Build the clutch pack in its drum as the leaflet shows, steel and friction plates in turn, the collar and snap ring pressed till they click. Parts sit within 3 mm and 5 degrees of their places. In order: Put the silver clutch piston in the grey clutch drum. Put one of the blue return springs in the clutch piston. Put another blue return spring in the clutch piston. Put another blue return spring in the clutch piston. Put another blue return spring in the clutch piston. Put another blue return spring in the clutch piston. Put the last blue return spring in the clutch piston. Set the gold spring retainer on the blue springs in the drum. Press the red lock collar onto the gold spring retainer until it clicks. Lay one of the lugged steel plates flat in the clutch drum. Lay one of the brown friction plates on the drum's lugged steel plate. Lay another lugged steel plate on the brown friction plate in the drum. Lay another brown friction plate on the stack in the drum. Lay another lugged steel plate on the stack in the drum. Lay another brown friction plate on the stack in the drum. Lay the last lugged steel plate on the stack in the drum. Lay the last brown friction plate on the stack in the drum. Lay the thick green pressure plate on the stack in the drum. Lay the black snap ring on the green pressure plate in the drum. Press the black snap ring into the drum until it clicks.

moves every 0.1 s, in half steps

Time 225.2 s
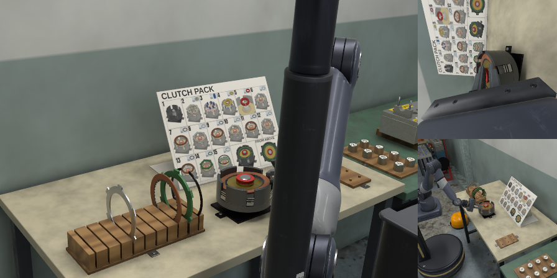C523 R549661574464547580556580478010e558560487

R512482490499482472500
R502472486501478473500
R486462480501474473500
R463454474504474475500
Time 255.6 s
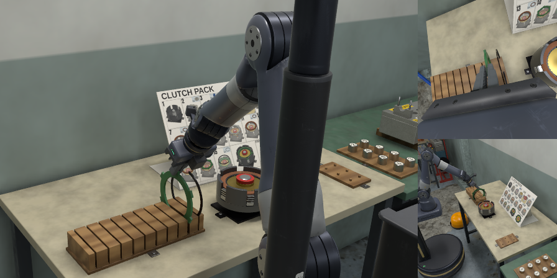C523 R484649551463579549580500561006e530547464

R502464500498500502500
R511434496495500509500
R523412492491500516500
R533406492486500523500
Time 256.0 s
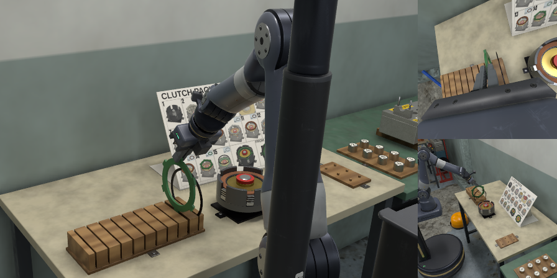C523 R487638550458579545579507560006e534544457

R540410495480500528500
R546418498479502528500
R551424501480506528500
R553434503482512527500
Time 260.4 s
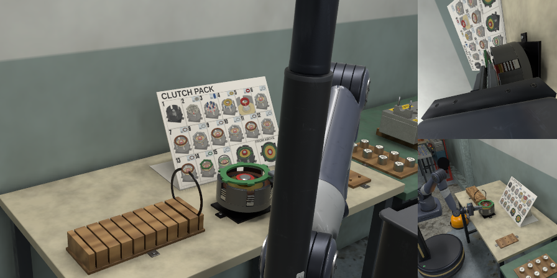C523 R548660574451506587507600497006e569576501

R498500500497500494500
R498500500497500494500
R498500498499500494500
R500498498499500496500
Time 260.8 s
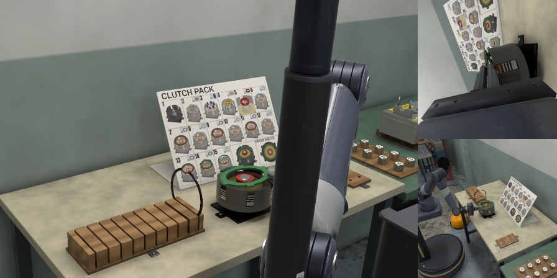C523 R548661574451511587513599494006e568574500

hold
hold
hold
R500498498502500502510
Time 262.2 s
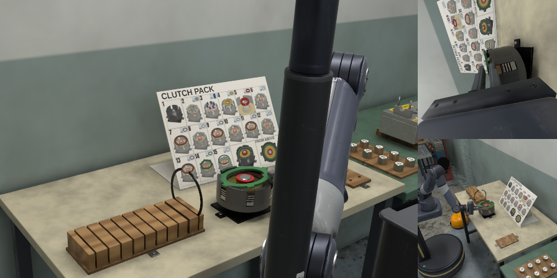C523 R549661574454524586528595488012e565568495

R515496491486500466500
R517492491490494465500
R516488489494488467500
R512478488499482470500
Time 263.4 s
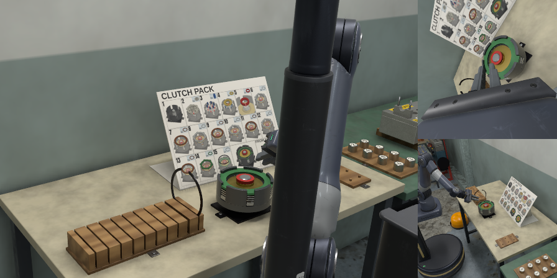C523 R537644564452557567583554513012e551548469

R413476465503476473500
R408482463503474473500
R408488463503474473500
R413496465503474473500
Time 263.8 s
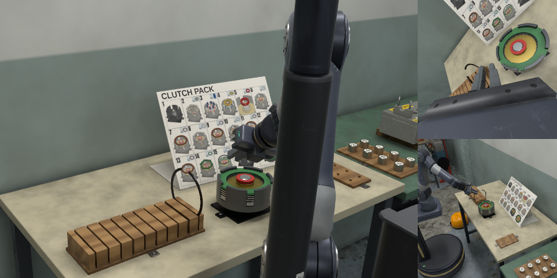C523 R518640556453565559588535531012e543544460

R419502463503474473500
R427510468503474471500
R438518472503474473500
R453524478503474473500
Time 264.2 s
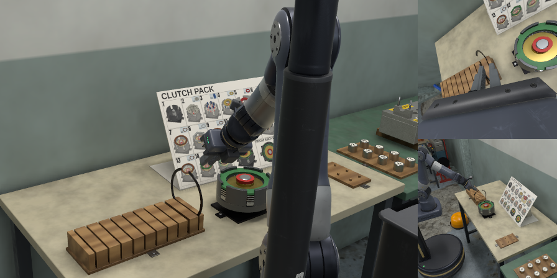C523 R502642550457574553586515548012e538544456

R469528483504476475500
R482524491503482481500
R493518495502488487500
R500508498501494494500
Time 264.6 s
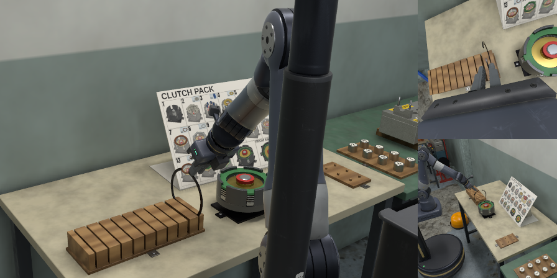C523 R497648547462579549580502560012e536544459

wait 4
R502500500
hold
R502500500
R502500500
hold
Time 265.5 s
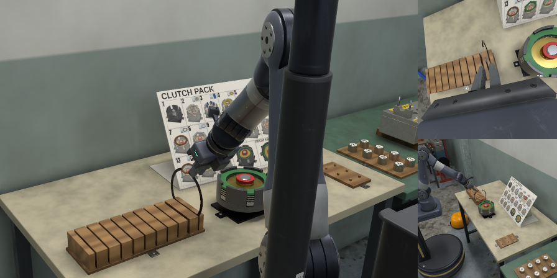C523 R497648547462579548579501561012e536544459

hold
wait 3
R502512498
R502526498
R502532500
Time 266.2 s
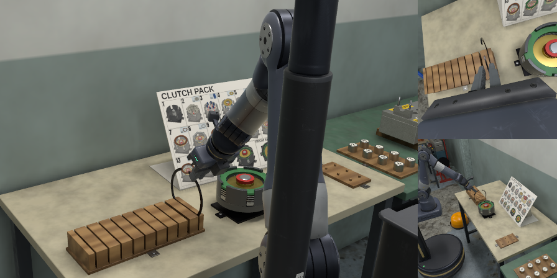C523 R497652547462579548579501561012e535545461

R502528500
R502518500
hold
hold
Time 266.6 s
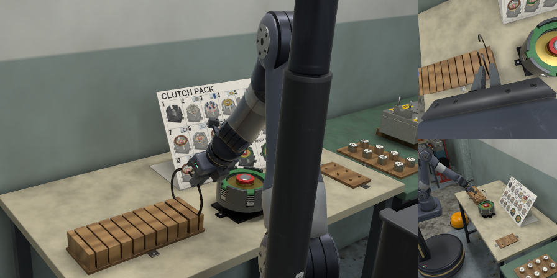C523 R498655547462579548579501561012e534546464

R500498498
R500498498500500500488
hold
hold
hold
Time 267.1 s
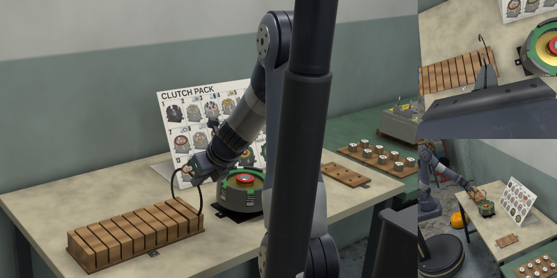C523 R497655547462579548579501561003e534546464

hold
hold
R502484500
R502464498
R509436494495500507500
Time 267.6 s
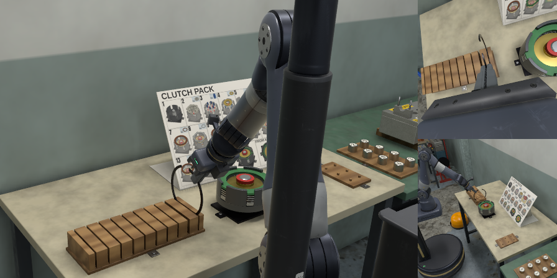C523 R498652547462579548579501561003e535545461

R519414491488500514500
R530410489483500521500
R535414490480502528500
R537420491479504530500
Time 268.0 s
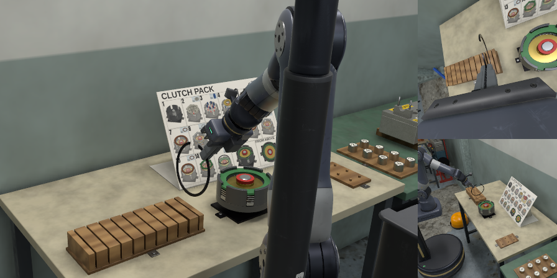C523 R503633545451577540578519559003e540542451

R541422493479506530500
R540434495480510528500
R536446498482516527500
R536456500484522527500
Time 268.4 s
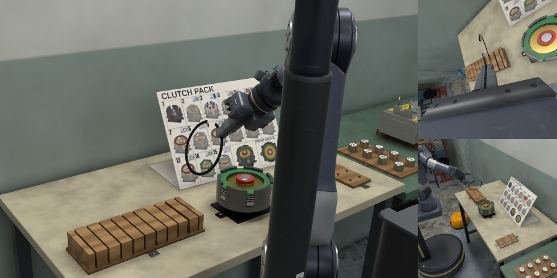C523 R511619543438571533576544548003e543542448

R535466502486524525500
R536476506488524524500
R536484510490524524500
R537494512490524526500
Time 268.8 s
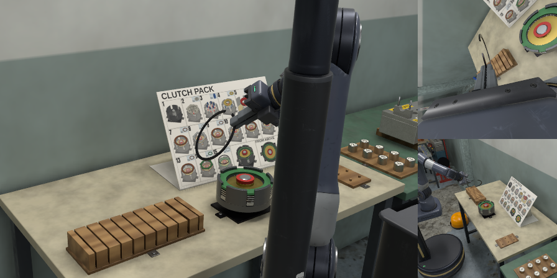C523 R519613545432562539573562530003e545542447

R535500514490524526500
R534510518492526526500
R534520520492526526500
R532528523495524527500
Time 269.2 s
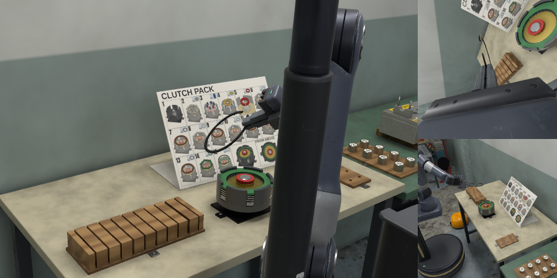C523 R527615548429551548563577512003e547542451

R531536525497524527500
R529544527499524527500
R527552528499524527500
R526560530499526529500
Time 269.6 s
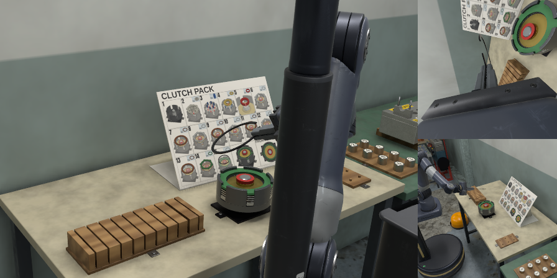C523 R533624554429537560547588501003e553546461

R524564530501526528500
R519568529503524526500
R515570528503524526500
R511574527505524528500
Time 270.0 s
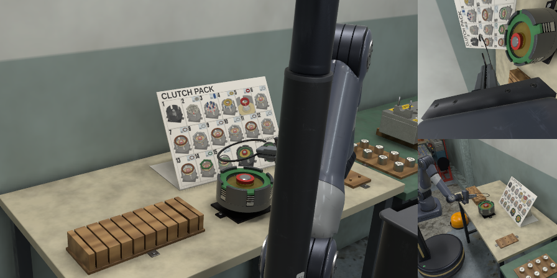C523 R538639561436522573527596495003e560554478

R508576523507524527500
R507574519506524525500
R505568515508522523500
R502548510507516517500
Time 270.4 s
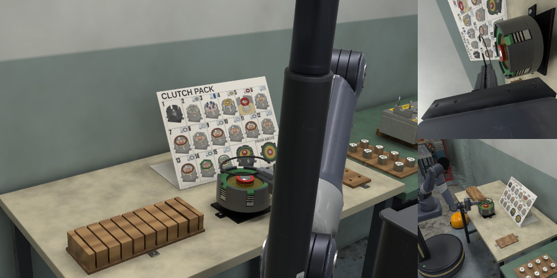C523 R539655566447507584508600497003e564569496

R501532504504512511500
R500514500501506506500
hold
hold
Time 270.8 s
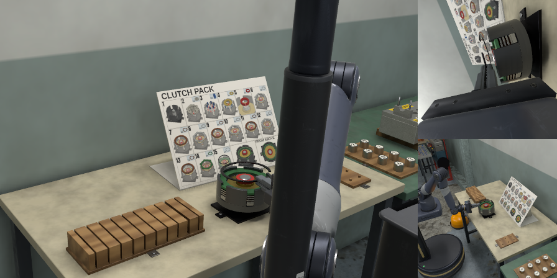C523 R539660566451503587502600498003e564575502

hold
hold
R500498500502500502500
hold
hold
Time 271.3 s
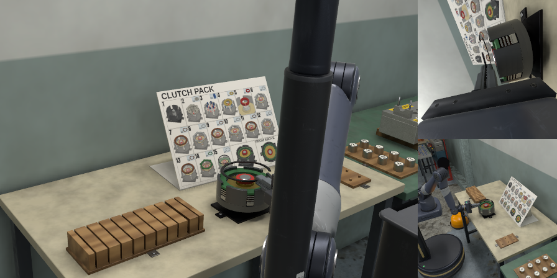C523 R539660567451502587502600499003e564575502

hold
hold
hold
R498498498
hold
hold
R500498498
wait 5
R500502498494500499500
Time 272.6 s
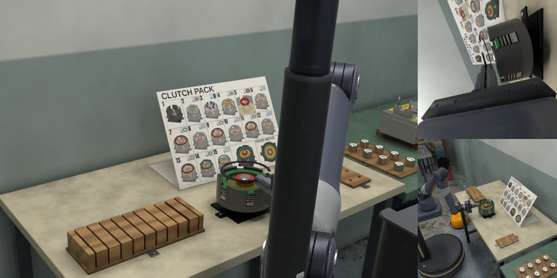C523 R539659566451502587502600499003e564575502

R502506498487500496500
R500506498487500496500
R500506500491500495500
hold
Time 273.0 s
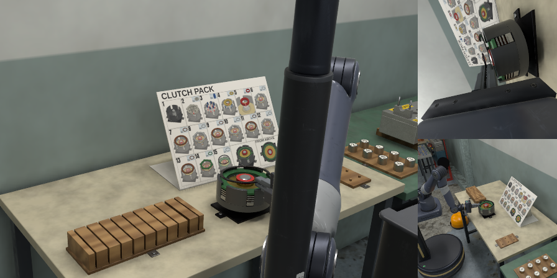C523 R539661566451511587504599490003e563572499

hold
R500498498500500500510
R500498498500500500508
hold
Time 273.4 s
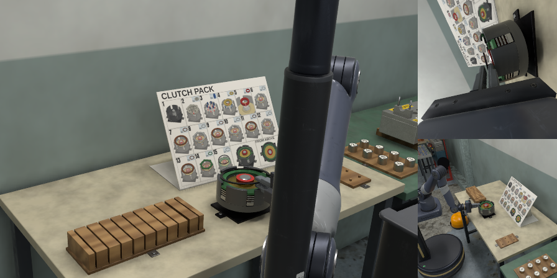C523 R539661566451512587505599490011e563572499

hold
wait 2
R500500500495500497500
R498500500489500494500
R498498498480500489500
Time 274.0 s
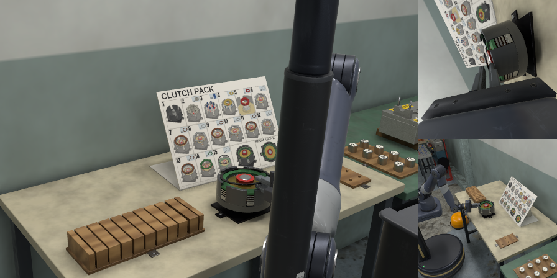C523 R539661567452516586507599486011e562570498

R502498498473500484500
R501498496469500483500
R501500494468500481500
R503500493468500481500
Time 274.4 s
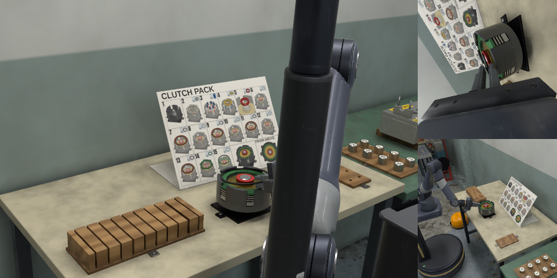C523 R539661566455540580519592465011e557560488

R505498493468500481500
R505498493466500482500
R505498493466500482500
R505490493468500481500
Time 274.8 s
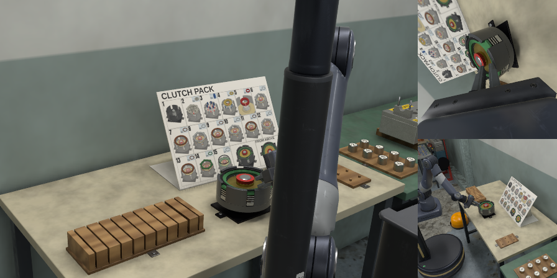C523 R540661564461564567530577444011e553554480

R505484491471500483500
R505484493477500486500
R505488495484500491500
hold
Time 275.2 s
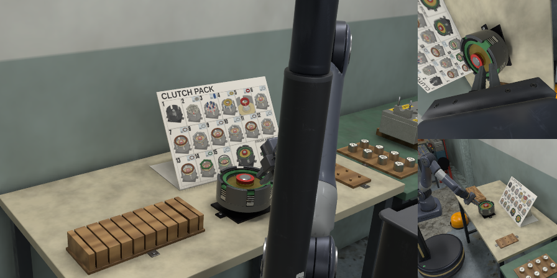C523 R541658563469578555538563432011e550551475

hold
R500500498
hold
R500500498498500500540
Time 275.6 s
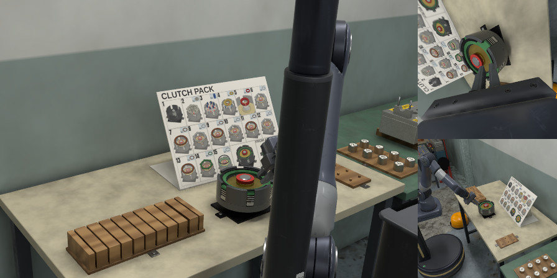C523 R541658563469578554538562432011e549551475

R496500503493500497540
R492498512489500494540
R487498520482498489540
R484498527473500484540
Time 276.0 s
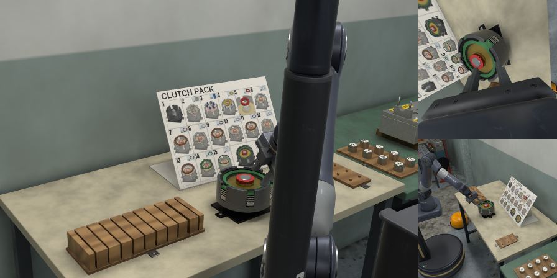C523 R539658566473585545542552426043e548552477

R483498529468500481540
R483500531466500480540
R483504531466502480540
R483508531466502482540
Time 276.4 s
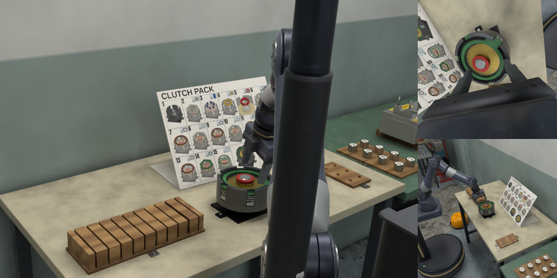C523 R535658573487597521547525416079e543557486

R483510531468500481536
R485512529471500483500
R487510520478500488500
R494506511486500492500
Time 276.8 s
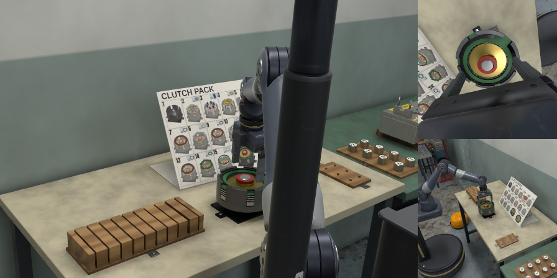C523 R532661579498600502549503413110e539569499

R497502505493500495500
hold
R500498498
hold
hold
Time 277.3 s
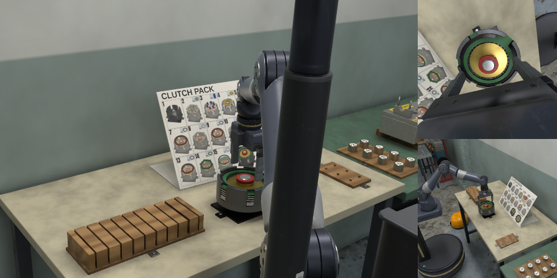C523 R532661579500600500549500413110e538571501

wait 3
R499500496
R499504494
R499508494
R499508496
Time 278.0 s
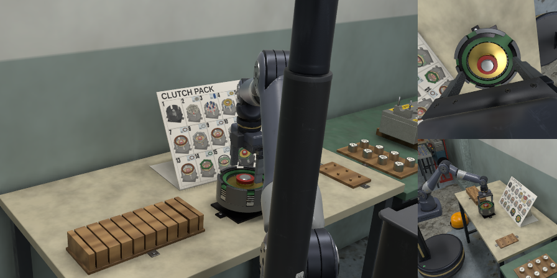C523 R531662579500600500549500413110e538571501

R500508498
R502508498
R502510498
R502510498
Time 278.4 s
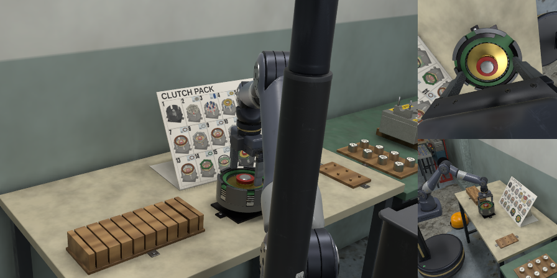C523 R532665579500600500549500413110e538571502

R500510500
R500508500
R500508498
R502508498
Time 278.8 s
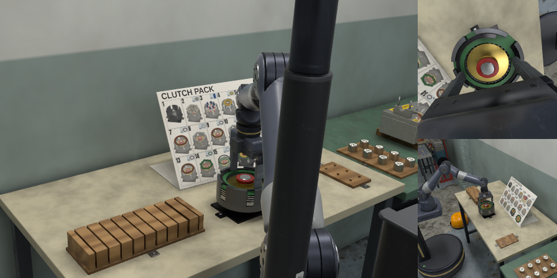C523 R531666579500600500549500413110e538572502

R502512498
R502516498
R502522498
R502526498
R500498500
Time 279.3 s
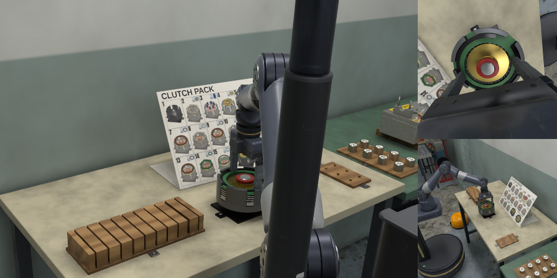C523 R531666579500600500549500413110e537572503

R500498498
hold
hold
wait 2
R501484496
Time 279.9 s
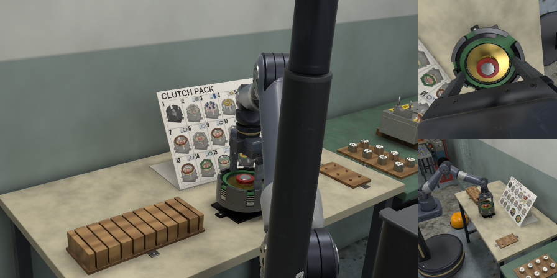C523 R531666579500600500549500413110e537572503

R501464494
R501436484
R503418469
R505418444
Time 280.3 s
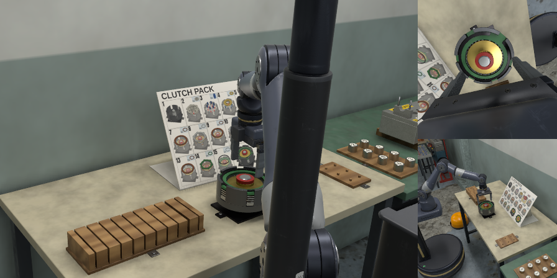C523 R532654576500600500549500413110e538566497

R507428424
R508436415
R506442420
R506458440
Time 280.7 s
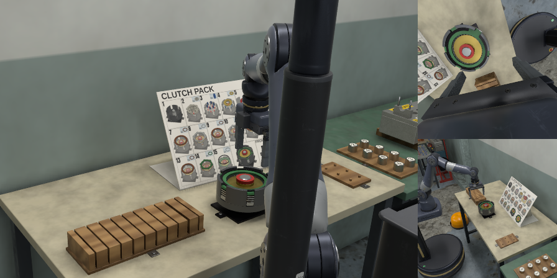C523 R533640559499600501549501413110e539553480

R503472461
R502488479
R501496492
hold
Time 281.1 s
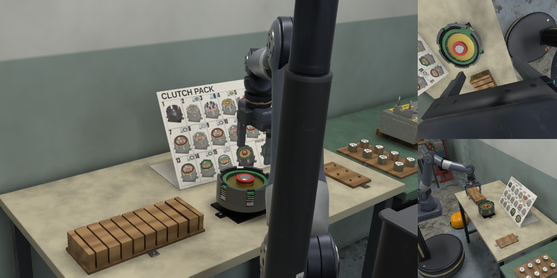C523 R533637554500600500549500413110e539550474

hold
R500500500
hold
hold
R502500500
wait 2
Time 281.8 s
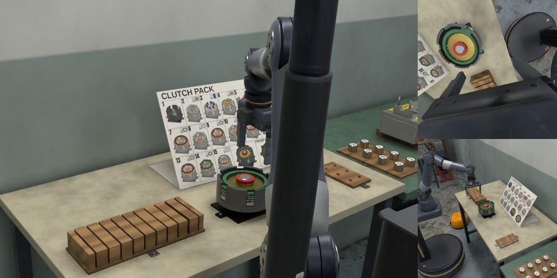C523 R533637554500600500549500413110e539550474

hold
hold
hold
hold
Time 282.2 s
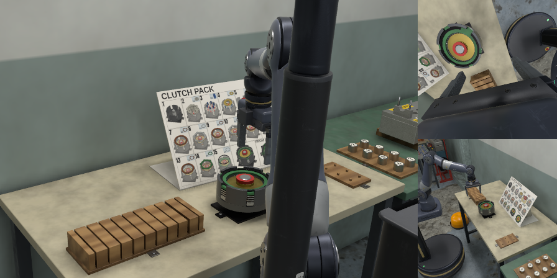C523 R533637554500600500549500413110e539550474

hold
hold
hold
hold
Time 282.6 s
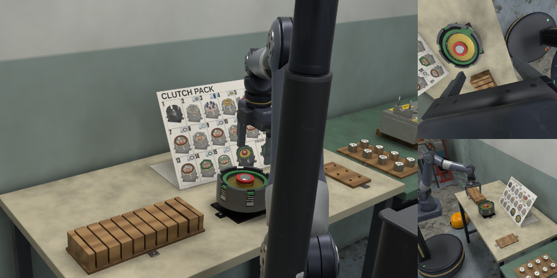C523 R533637554500600500549500413110e539550474

done
